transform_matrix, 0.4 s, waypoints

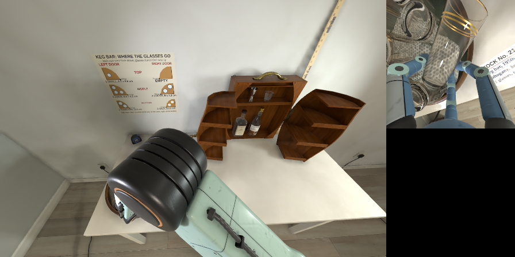R 309 407 81, 42 2 -91, -81 -45 -39, 43, tips 0 -53 148, 16 9 148, -13 10 150. Base. Head -3 43. Camera 53 206 784, 73 -4 -68, -5 -100 0
matrix: 0.415 -0.805 0.423 0.309 -0.893 -0.448 0.024 0.407 0.170 -0.388 -0.906 0.081; gripper: 0.043; thumb: 0.000 -0.053 0.148; index: 0.016 0.009 0.148; middle: -0.013 0.010 0.150
base: 0.000 0.000 0.000
head: -0.050 0.749

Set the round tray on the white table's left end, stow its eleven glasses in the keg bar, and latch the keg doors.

matrix: 0.404 -0.738 0.540 0.309 -0.908 -0.393 0.142 0.405 0.107 -0.548 -0.829 0.087; gripper: 0.028; thumb: 0.000 -0.031 0.146; index: 0.009 -0.004 0.142; middle: -0.008 0.001 0.146
